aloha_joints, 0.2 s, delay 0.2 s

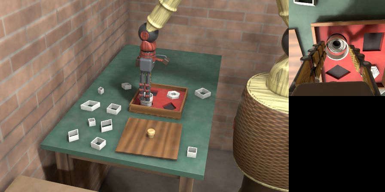R joints 2 24 37 87 0 31 -9, 595 -19 876, 0 0 -100, 12 -99 0, 56. Torso joints 281. Base. Camera 154 1202 1601, 30 -81 -50, -93 -36 2
[0.034, 0.420, 0.654, 1.515, -0.003, 0.547, -0.154, 0.43, 0.281, 0.000, 0.000, 0.000]

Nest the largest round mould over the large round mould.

[0.033, 0.437, 0.660, 1.507, -0.003, 0.531, -0.153, 0.38, 0.281, 0.000, 0.000, 0.000]
